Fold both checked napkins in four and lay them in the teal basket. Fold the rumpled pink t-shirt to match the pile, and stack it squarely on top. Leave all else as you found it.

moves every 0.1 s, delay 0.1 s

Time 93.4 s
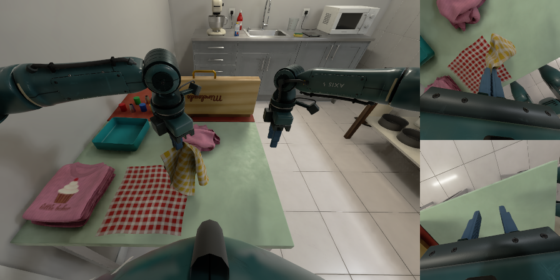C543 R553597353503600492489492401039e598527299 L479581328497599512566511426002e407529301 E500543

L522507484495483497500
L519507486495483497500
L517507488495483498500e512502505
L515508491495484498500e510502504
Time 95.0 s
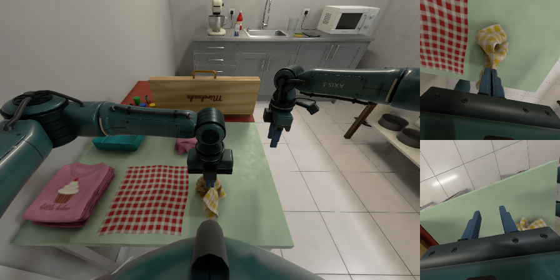C543 R553598353503600492489492401039e598527299 L501607314500600499600500499002e426543308 E500543

L518521498e520511502
L519520498
L520520499
L520517500
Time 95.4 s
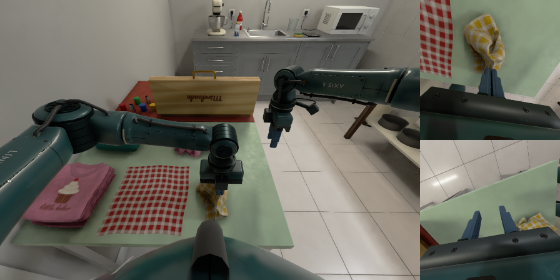C543 R553598353503600492489492401039e598527299 L509616313500600499600500499002e435547309 E500543

L519516499500499501500
L518514499500499503500
L519514499501500505500
L519513500501500505500
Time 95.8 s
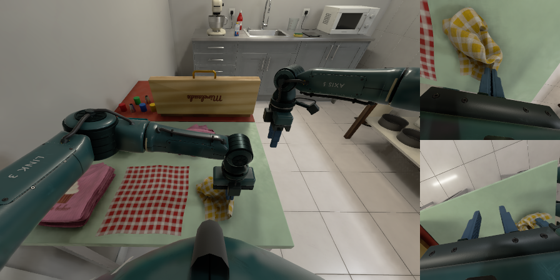C543 R553597353503600492489492401039e598527299 L517623313498600499600502500002e444552309 E500543

L519512500500500505500
L519511500500500505500
L520510500500500504500
L518508499500500504500
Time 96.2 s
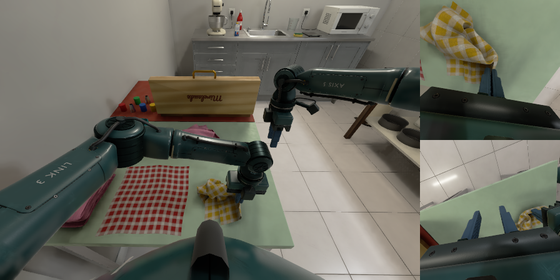C543 R553598353503600492489492401039e598527299 L525628313490600499600510499002e457555307 E500543

L511505499
hold
hold
hold
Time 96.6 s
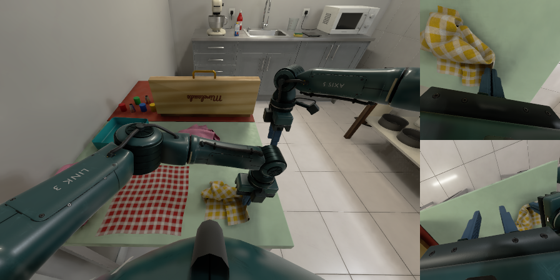C543 R553598353503600492489492401039e598527299 L530630313487599499599513499002e465557305 E500543

hold
hold
L500499501
hold
hold
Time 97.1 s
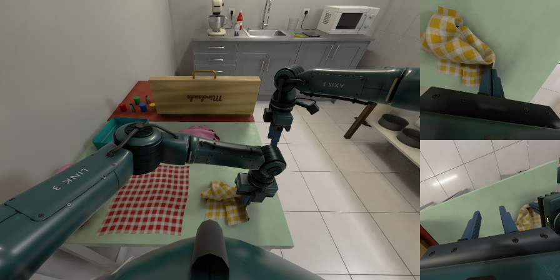C543 R553598353503600492489492401039e598527299 L530630313487599499599513499002e465557305 E500543

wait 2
L500500500500501497513
L500499500500503493528
L500498500500504490500
L500496500500504491521e481497505
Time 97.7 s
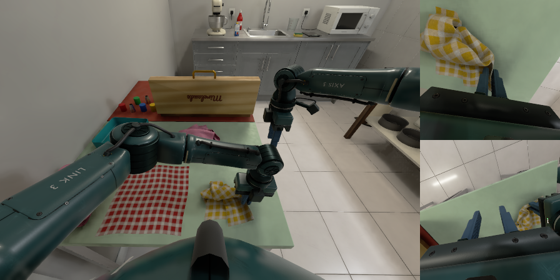C543 R553598353503600492489492401039e598527299 L530630313491600500600509497013e462557306 E500543

L499490500500507494500
L497482500500511498506
L495473500500513500500
L492468501500514500503
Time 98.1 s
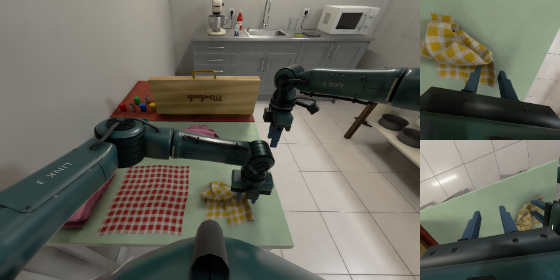C543 R553597353503600492489492401039e598527299 L530626313501600500599499487037e456554308 E500543

L490470501500514500500
L489476500500514500500
L487486500499515500500
L485493500499516500500e486492502
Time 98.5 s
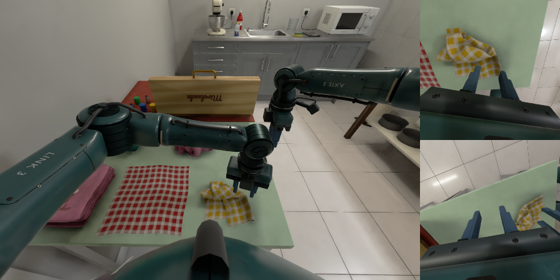C543 R553597353503600492489492401039e598527299 L526614313501600500594499467040e451548309 E500543

L482497499500517500500
L480498499501518500500
L477499499500518500500
L474498498500518501500
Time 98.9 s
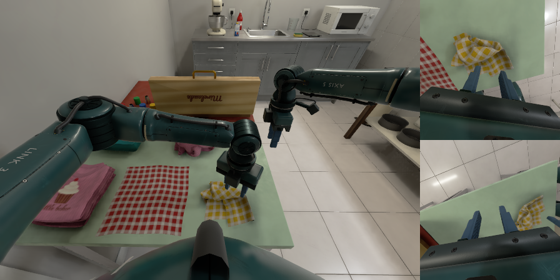C543 R553598353503600492489492401039e598527299 L518612313501600500583499444040e443545310 E500543

L470498498500517501500
L468499498500517500500
L465499497500518500500
L463499497500518500500e464493493
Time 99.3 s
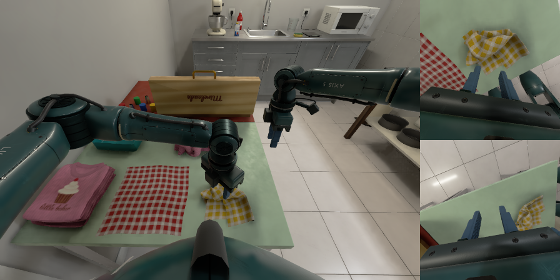C543 R553598353503600492489492401039e598527299 L506611312501600500566499425040e431544309 E500543

L460499497500517500500e461493490
L458499496500517500500e459494487
L455500496500518501500e458493484
L453500496500518501500
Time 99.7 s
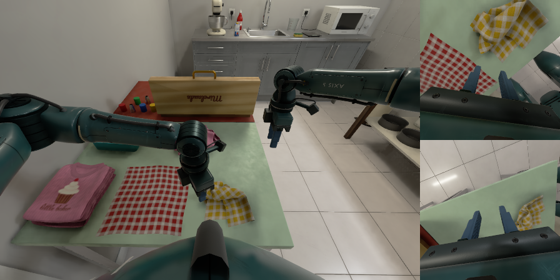C543 R553598353503600492489492401039e598527299 L489611310501600500544499410040e415542305 E500543

L451500496500518500500
L452501495500516500500
L469500497500510501500
L490500499500504501500
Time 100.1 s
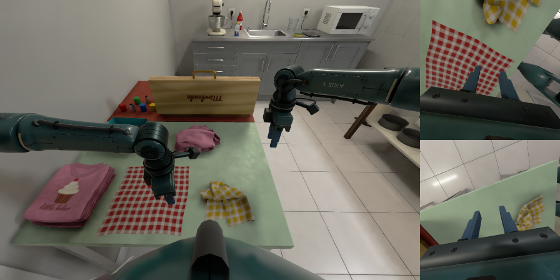C543 R553598353503600492489492401039e598527299 L469611309501600500520499402040e396540295 E500543

L500500501
hold
R499500498500499500500
R495501491500492501500
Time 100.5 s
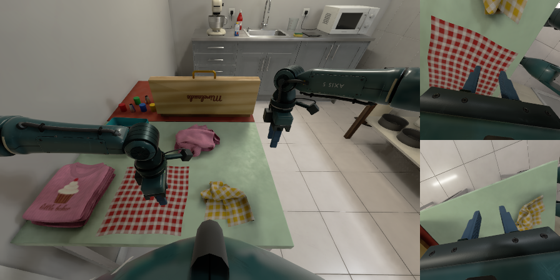C543 R553598353503600492489492401039e598527299 L466611308500600500517500401040e394540293 E500543

R491501484500484501500
R488502481501480501500
R488502481501480501500
R489503481500480501500
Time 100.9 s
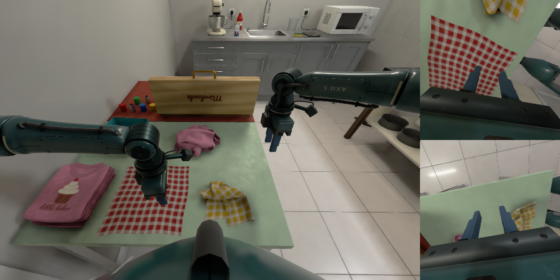C543 R550598347503600493508492401039e600527298 L466611308500600500517500401040e394540293 E500543

R489503481500480501500
R489504481500480501500
R489505482500481501497
R490505482500480501500
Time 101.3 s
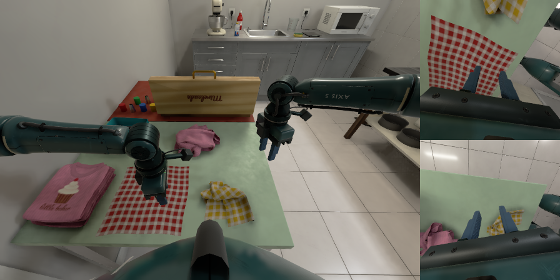C543 R545600339504600494536493407039e601527297 L466611308500600500517500401040e394539293 E500543

R490505482500480501500
R490505483500480501500
R490506484500480502500
R490506485501480502500e500500500
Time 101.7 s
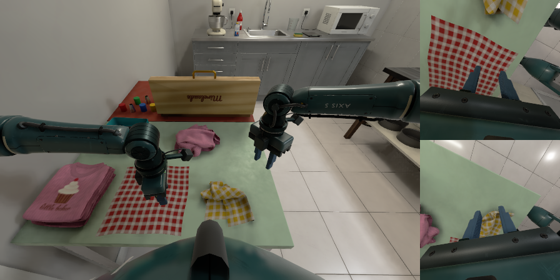C543 R541602332504600495562494422036e602528296 L466611308500600500517500401040e394540293 E500543

R490506485501481501500e498498501
R490506484500481501500
R491506485500480501500
R492506486500480501500
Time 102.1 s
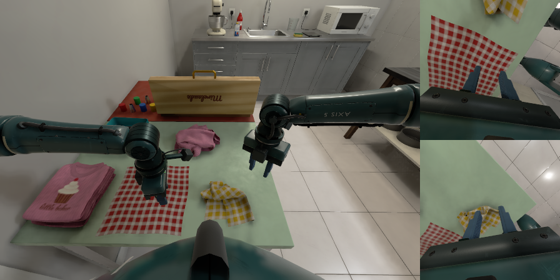C543 R537605325503600497582496443036e602528297 L466611308500600500517500401040e394539293 E500543

R491507486500480501497
R491507487501480501497
R491507487501480501500
R492508488500480501500
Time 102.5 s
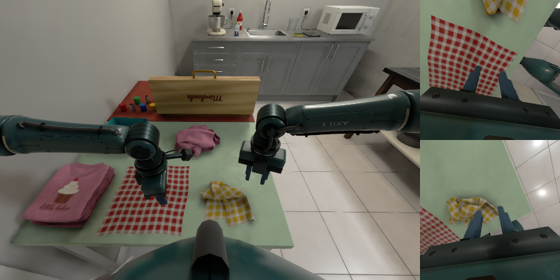C543 R534607319503600498595497469033e601530297 L466610308500600500517500401040e394539293 E500543

R492508488500480501500
R492508489500480501500
R492508488500481501500
R492508489500481501500e494501504
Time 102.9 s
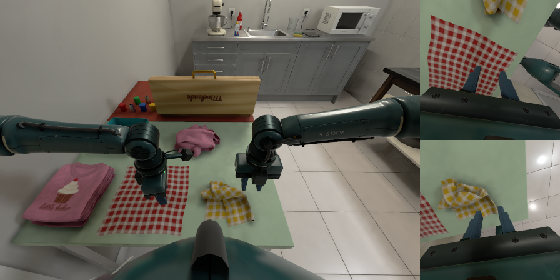C543 R530611314502600499600498499033e600532298 L466610308500600500517500401040e394539293 E500543

R493508490500480501500
R493508491501480501500
R493508490501480501500
R493509491500480501500
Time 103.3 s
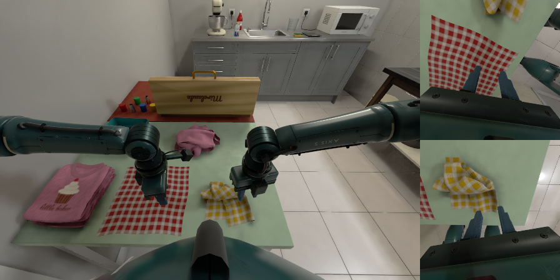C543 R527615309501600500596500527033e597533300 L466611308500600500517500401040e394540293 E500543

R493510491500481501500
R492510491500481500500
R492511491500480500500
R492513491500480500500
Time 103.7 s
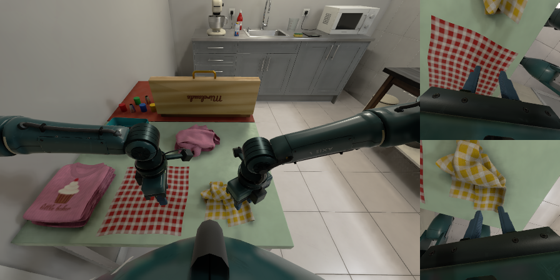C543 R524619305500600500584500554033e594535302 L466611308500600500517500401040e394540293 E500543

R493513492500481500500
R494513493500481500500
R494513493500481500500e490503505
R495513494500480500500
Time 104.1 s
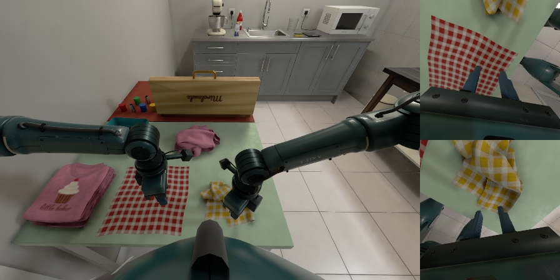C543 R521624302500600500565500576033e590538304 L466611308500600500517500401040e394540293 E500543

R495512495501480500500
R497511496500481500500
R498510498500482501500
R499510499500488501500
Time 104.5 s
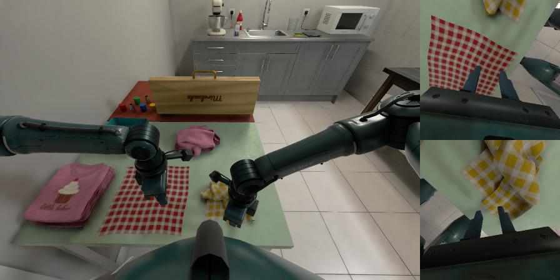C543 R519629300500600500541500591033e586540306 L466611308500600500517500401040e394540293 E500543

R500510499500496500500
R500509500
R500507500
R500507500
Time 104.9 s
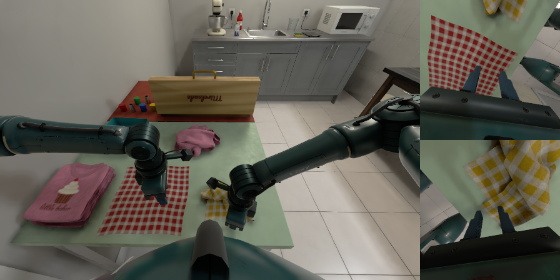C543 R519633300500600500531500595033e585542306 L466611308500600500517500401040e394540293 E500543

R500507500
hold
hold
hold
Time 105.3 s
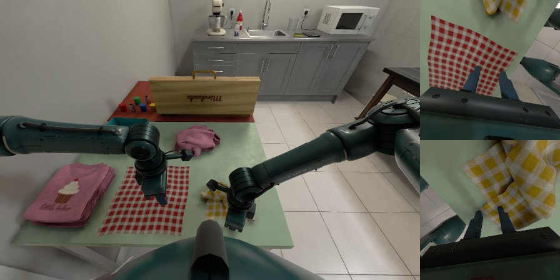C543 R519636300500600500531500595033e585544306 L466611308500600500517500401040e394540293 E500543

R500501501500500500492
R500501502500500500490
R501501502500500500490
R501501501500500500490
R501501502500500500490
